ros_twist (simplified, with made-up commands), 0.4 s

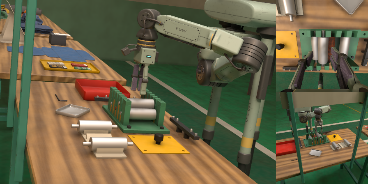R 575 92 133, 1 1 -100, -6 -100 -1, 53. Base. Camera 1220 1562 474, -39 -90 -22, -92 37 13

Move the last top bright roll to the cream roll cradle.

twist: {linear: {x: -0.007, y: -0.003, z: -0.103}, angular: {x: 0.00, y: 0.00, z: 0.00}}
gripper: {position: 0.053}
cmd_vel: {linear: {x: 0.000, y: 0.000}, angular: {z: 0.000}}
